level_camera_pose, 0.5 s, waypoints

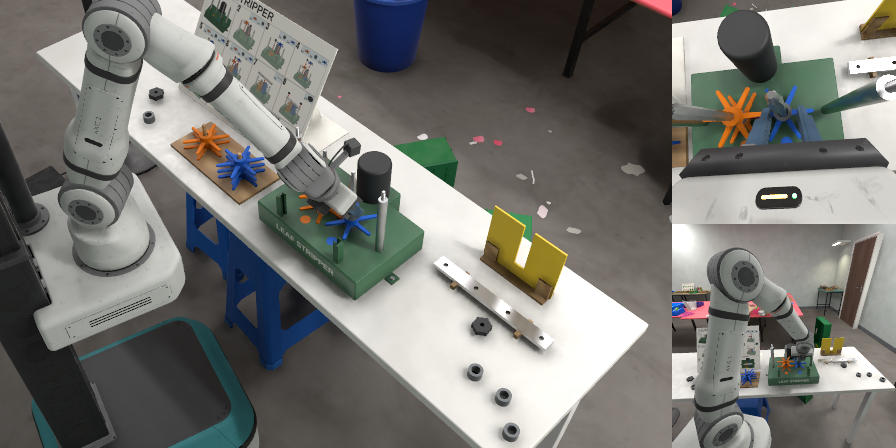R 37 1118 1029, 40 84 37, 67 0 -74, 35. Base. Camera 1252, 1 75 66, 100 -1 0
R509779507540584537567500426035 B500500500

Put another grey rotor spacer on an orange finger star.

R512776477549584525545500411035
